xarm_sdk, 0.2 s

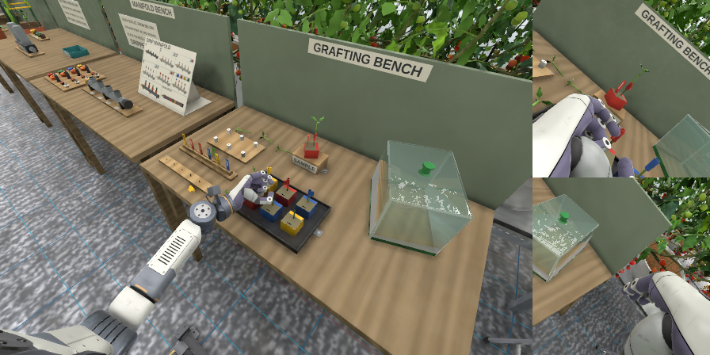R 393 -517 411, 0 0 -100, 100 0 0, 96, tips 15 -12 123, 21 106 124, 4 106 125, -13 107 122, -28 104 102. L 616 123 122, 28 -95 -16, -96 -27 -10, 16, tips 17 -25 106, 17 -69 108, 6 -43 74, -10 -40 66, -22 -39 59. Base. Head 15 45. Camera 129 21 666, 68 18 -71, 26 -97 0
right.set_servo_cartesian([392.8, -517.3, 411.1, 180.0, 0.0, 90.0])
right.set_gripper_position(850)
right.move_thumb(14.9, -12.0, 123.1)
right.move_index(21.1, 105.7, 124.2)
right.move_middle(3.9, 106.3, 125.3)
right.move_ring(-12.6, 106.7, 121.6)
right.move_little(-28.1, 104.4, 102.2)
left.set_servo_cartesian([615.7, 123.1, 122.4, -147.0, -79.0, -106.8])
left.set_gripper_position(138)
left.move_thumb(17.2, -25.3, 106.3)
left.move_index(17.0, -68.7, 107.5)
left.move_middle(6.2, -43.1, 73.9)
left.move_ring(-9.6, -40.4, 66.2)
left.move_little(-21.5, -39.5, 58.9)
base.move(0.0, 0.0, 0.0)
head.move(14.8, 44.9)

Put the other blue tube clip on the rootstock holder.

left.set_servo_cartesian([615.7, 123.1, 129.3, -147.0, -79.0, -106.8])
left.set_gripper_position(140)
left.move_thumb(17.1, -25.3, 106.2)
left.move_index(16.8, -67.9, 107.3)
left.move_middle(6.2, -43.1, 74.1)
left.move_ring(-9.6, -40.5, 65.5)
left.move_little(-21.6, -38.7, 59.5)
